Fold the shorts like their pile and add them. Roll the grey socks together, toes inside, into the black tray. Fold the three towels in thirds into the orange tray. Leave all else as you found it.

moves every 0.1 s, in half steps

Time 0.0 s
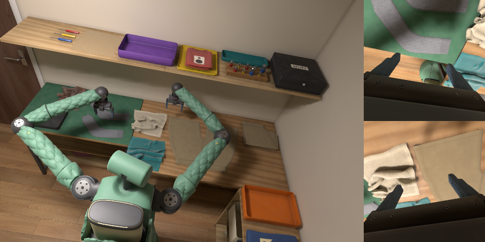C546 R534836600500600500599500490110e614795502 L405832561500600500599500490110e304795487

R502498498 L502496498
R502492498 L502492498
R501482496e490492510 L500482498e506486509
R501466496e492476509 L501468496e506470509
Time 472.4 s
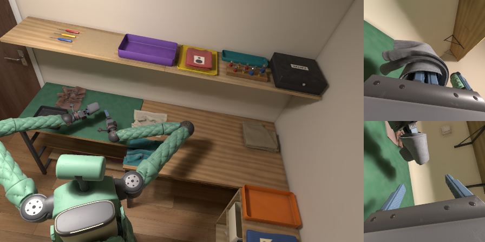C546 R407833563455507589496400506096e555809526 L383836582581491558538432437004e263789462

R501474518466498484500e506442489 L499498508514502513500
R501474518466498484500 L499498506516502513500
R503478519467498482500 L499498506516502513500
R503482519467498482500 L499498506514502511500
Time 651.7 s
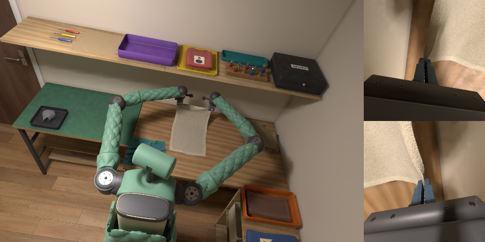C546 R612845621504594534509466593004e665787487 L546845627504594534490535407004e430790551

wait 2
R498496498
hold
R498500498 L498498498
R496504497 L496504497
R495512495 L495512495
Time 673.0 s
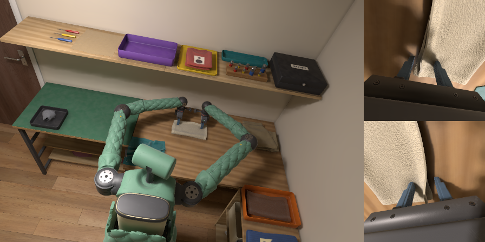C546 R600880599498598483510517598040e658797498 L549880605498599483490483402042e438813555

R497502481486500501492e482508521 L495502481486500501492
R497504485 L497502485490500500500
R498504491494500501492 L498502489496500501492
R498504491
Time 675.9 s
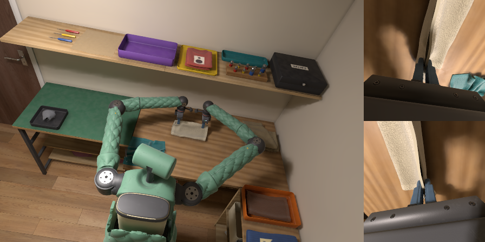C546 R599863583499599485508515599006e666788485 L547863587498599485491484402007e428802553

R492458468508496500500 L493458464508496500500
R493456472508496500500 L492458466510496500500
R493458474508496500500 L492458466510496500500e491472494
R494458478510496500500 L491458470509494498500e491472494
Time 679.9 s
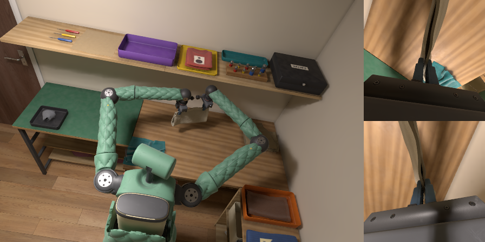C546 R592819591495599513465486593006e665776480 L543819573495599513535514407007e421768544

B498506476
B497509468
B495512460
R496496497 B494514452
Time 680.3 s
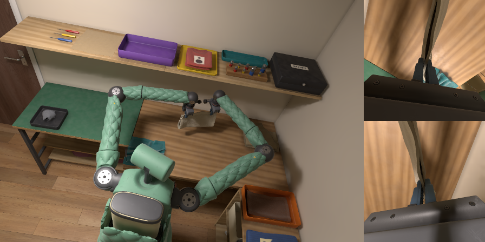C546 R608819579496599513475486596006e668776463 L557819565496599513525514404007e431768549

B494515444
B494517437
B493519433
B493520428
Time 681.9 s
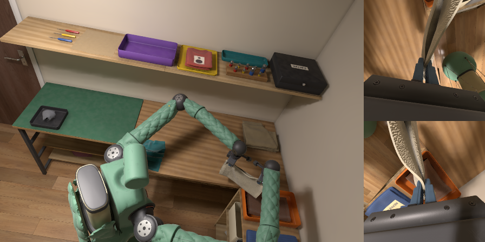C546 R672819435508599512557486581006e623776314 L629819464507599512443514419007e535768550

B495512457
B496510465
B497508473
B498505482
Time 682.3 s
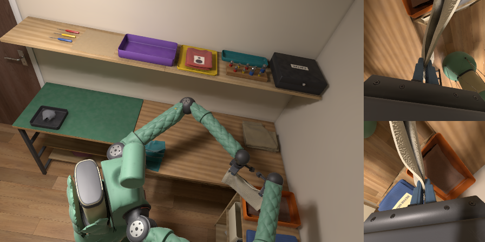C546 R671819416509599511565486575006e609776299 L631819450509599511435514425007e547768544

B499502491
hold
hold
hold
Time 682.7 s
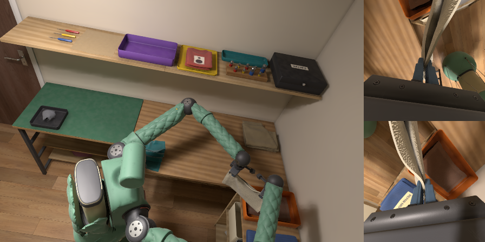C546 R671819414509599511565486574006e607776297 L632819449509599511435514426007e549768543

hold
hold
hold
L498498502
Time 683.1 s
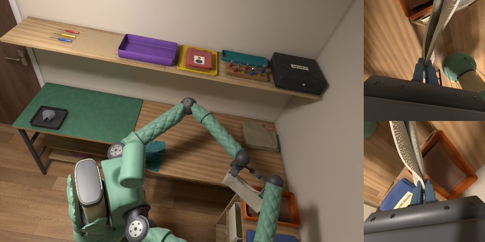C546 R671819414509599511565486574006e607776297 L631819449509599511435514426007e549768543

hold
hold
hold
hold
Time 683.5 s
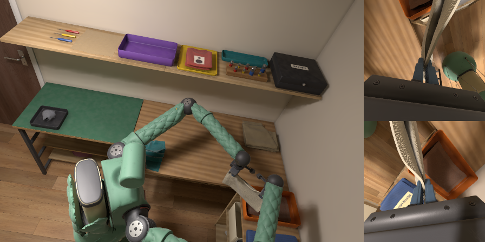C546 R671819415509599511565486574006e607776297 L631819449509599511435514425007e549768543

hold
hold
hold
hold
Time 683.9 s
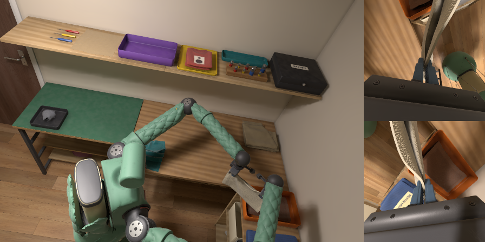C546 R671819415509599511565486574006e607776297 L631819449509599511435514425007e549768543

hold
hold
hold
hold
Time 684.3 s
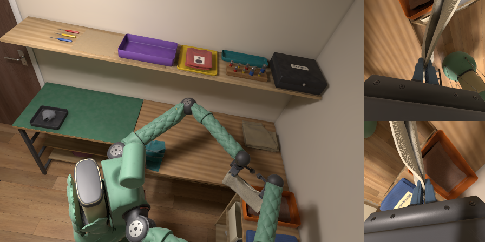C546 R671819415509599511565486574006e607776297 L631819449509599511435514425007e549768543

hold
hold
hold
hold
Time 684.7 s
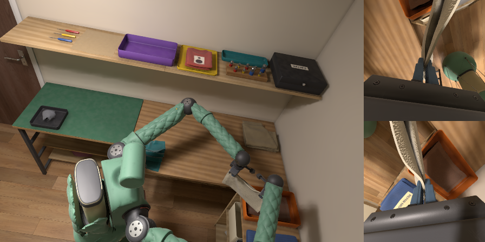C546 R671819415509599511565486574006e607776297 L631819449509599511435514425007e549768543

hold
hold
hold
hold
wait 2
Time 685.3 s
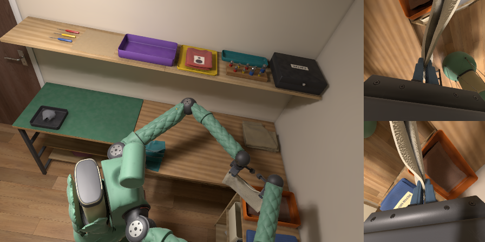C546 R671819415509599511565486574006e607776297 L631819449509599511435514425007e549768543

hold
hold
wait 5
R504496501500500500500 L501496496500500500500
R512498500500496500500 L508496491500496500500
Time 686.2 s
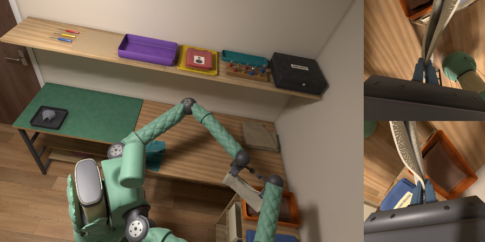C546 R671819415509599511565486574006e607776297 L632819448509599511435514425007e549768542

R525498497498492500500 L519498483498492502500
R538498495496490501500 L529498475496490501500
R546498494496488501500 L536498470496486501500
R552498495498486502500e521508539 L541500467496484501500
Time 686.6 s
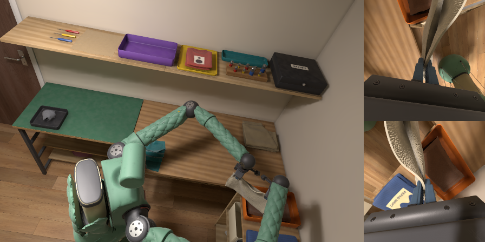C546 R679819413507599509559488580006e609777301 L638819443506599509441511420007e554769536

R554498494498484502500e521506541 L541500465496482501500
R552498493496482501500 L541500465496482501500
R552498493496484501500 L541502467496482501500e535514443
R554500496496484501500 L543502467496482501500
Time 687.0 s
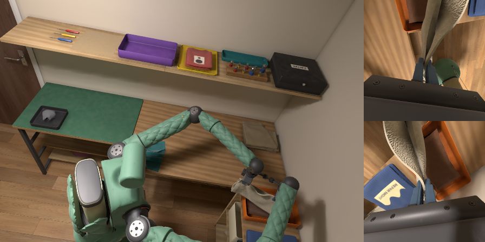C546 R692820412504600508549491587006e612778307 L648820436504600507453508412007e560770525

R552500493496482501500 L541500467496482501500
R550502493496482499500 L541502467496482499500
R552502493494484499500e521510553 L541504465496482499500
R552504493494484497500e520508555 L541506467494484499500
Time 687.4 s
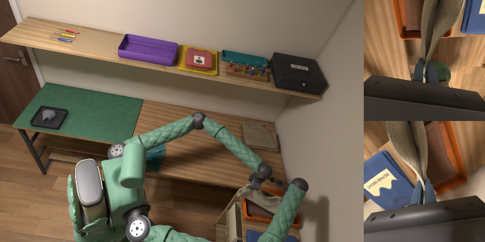C546 R704821410502600505538494592006e616779315 L658822428502600505465505407007e566772514

R552506495493484493500e521512553 L540508469494486497500
R552510493492484490500e519516550 L540512469494486497500
R552514493492484488500e519516548 L541516467494484497500
R552518492492484488500 L541518467494484497500
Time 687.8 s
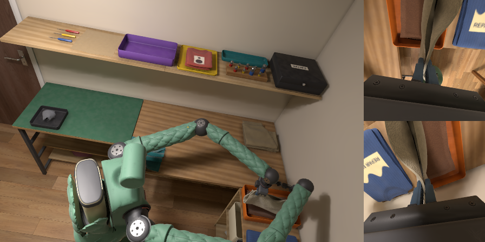C546 R716824409508600501526497596006e618780322 L668825421503600501475502403007e571776504

R550520491492484488500 L540518469494486497500
R550522493492484488500 L540522471494486497500
R544522494492486490500 L535522474494486497500e523536441
R538518495494488491500 L531518477494488497500e521530443
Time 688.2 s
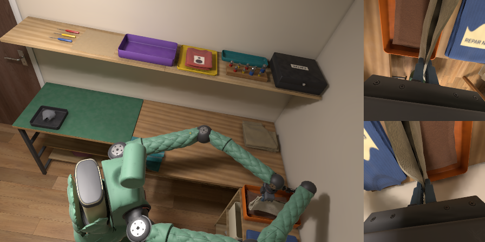C546 R726829407514599497517501599006e620783328 L676830415504600498484499401007e575781495

R525512497495492493500 L519510483496492499500
R513506496497494495500 L510504490498494500500
R504500501
L498498502
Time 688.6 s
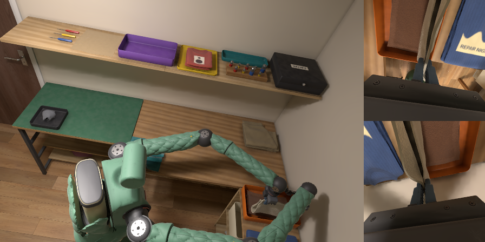C546 R732833406519598495511503599006e621784330 L681832411504600496489497401007e576782491

hold
hold
R498496500498498500500
hold
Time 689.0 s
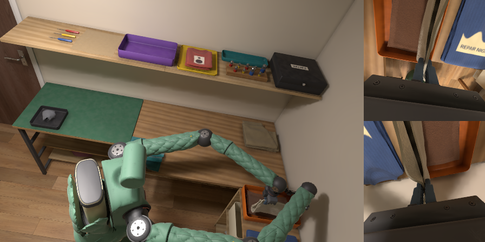C546 R732833406519598495511503599006e621784330 L680833412505600496489497401007e576783491

L496496499498498500500
R496494501 L496496497
hold
hold
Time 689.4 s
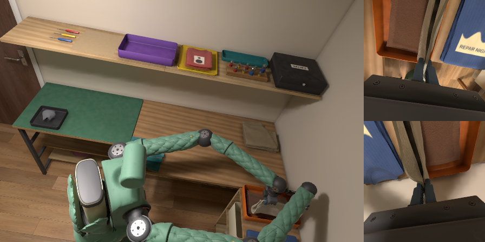C546 R732832406519598494511504599006e621784330 L681833411505600496490496401007e576783491

hold
hold
hold
hold
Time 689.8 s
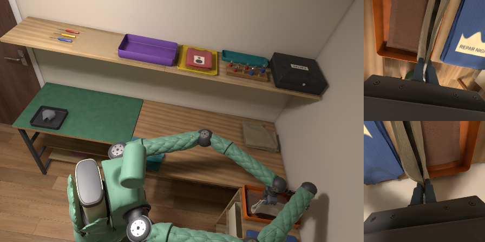C546 R732833406519598494511504599006e621784330 L681833411505600496490496401007e576783491

hold
R496500501 L496500501
R496504501 L496504501
R496512501 L495512503
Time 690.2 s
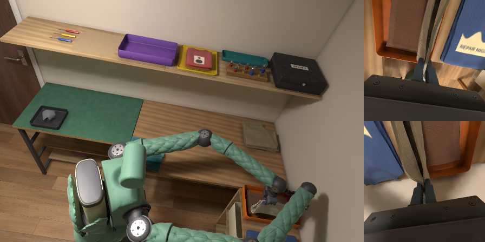C546 R732833406519598494511504599006e621784330 L680833411505600496490496401007e576783491

R495518503498500502500e509518528 L495518503498498500500
R495522505e511518530 L495522505496498499500
R495522507496500501500 L494524509496500499500
R494524509 L494526509
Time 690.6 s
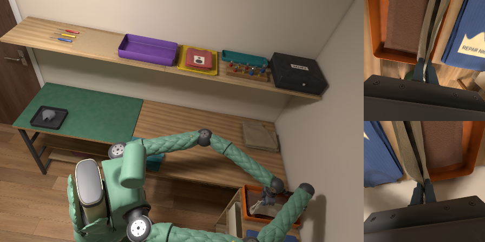C546 R732839407518598493511505599006e622785331 L680839412505600494490495401007e576786494

R496524511498500502500 L496526509496500501500
R498524512496500501500 L498524512
R499524516494500501500 L499522516496500501500
R498520520 L498520520494500501500e506528503
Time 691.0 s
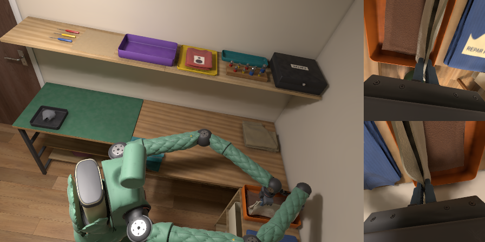C546 R732845410517598490511508599006e623788335 L680845414504600492489492401007e577791497

R498518522496500501500 L500518524
R499518526494500501500 L499518526494500499500
R499520528494500499500 L499520526494500501500
R500520524496500499500 L499520526494498501500
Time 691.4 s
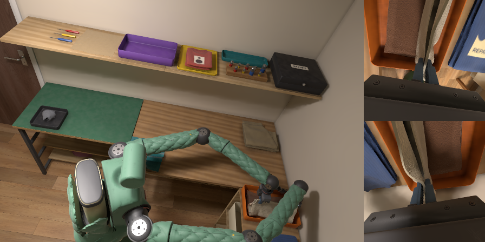C546 R732850415516598487512512599006e625790341 L681850420504599488489488401007e576794503

R500520522496500501500 L498520522
R500520522496502501500e511524563 L500520524496500501500
R498520524494500501500 L499520526494500501500
R499518526494500501500 L500520524494500501500
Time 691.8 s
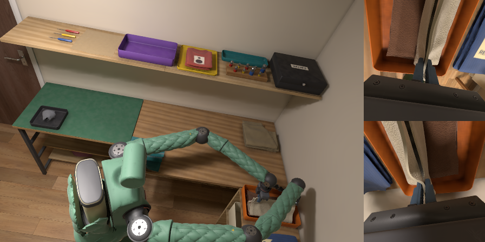C546 R733855420515597484512515598006e626792348 L681855425503599485490485402007e575798508

R500522524496500501500 L500522524
R500522524496500501500 L500522524496500501500
R500520522496500501500 L499520526496500501500
R497520526496500501500 L500520524496500501500e502530500
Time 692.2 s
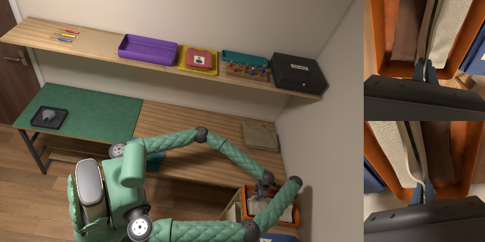C546 R733861426514597481512518598006e627796355 L682861430502598482490482402007e575802512

R499520526496502501500 L500522524494500501500e504528499
R500520524496502501500 L499522526e504532501
R499522526494500501500 L499522528496500499500
R500522524 L499520526494500501500
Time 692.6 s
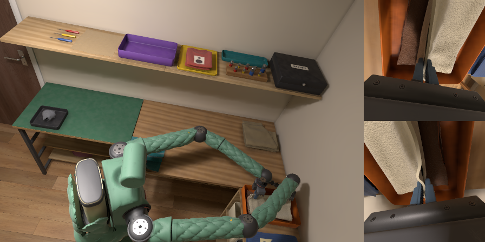C546 R734866430512597478513520597006e627800364 L682866435502598479490480403007e574805516

R497520526496500501500 L500520524
R498518520496500501500 L500520524496500501500
R496516520496500501500 L500516520
R498510512 L499510516
